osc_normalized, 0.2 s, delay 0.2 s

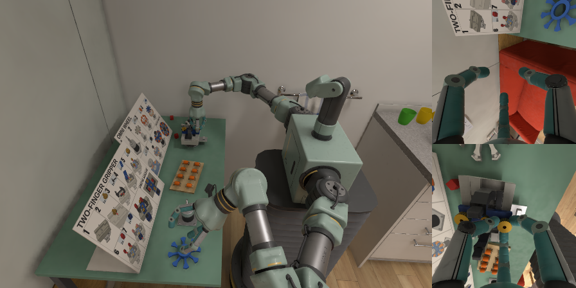R 514 -431 908, 1 0 -100, -93 36 -1, 20, tips 0 -17 146, 17 10 147, -16 9 146. L 458 342 1100, 68 20 -70, -55 -50 -67, 59, tips 0 38 146, 32 -19 147, -32 -19 147. Base. Camera 360 703 1711, 3 -78 -62, -100 -6 3

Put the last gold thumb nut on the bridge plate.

[0.000, 0.000, 0.000, 0.000, 0.000, 0.000, 0.62, 0.000, -0.018, 0.001, 0.019, 0.013, 0.002, -0.021, 0.010, 0.002, 0.000, 0.000, 0.000, 0.000, 0.000, 0.000, 0.16, 0.000, 0.000, 0.000, 0.000, 0.000, 0.000, 0.000, 0.000, 0.000, 0.000, 0.000, 0.000]
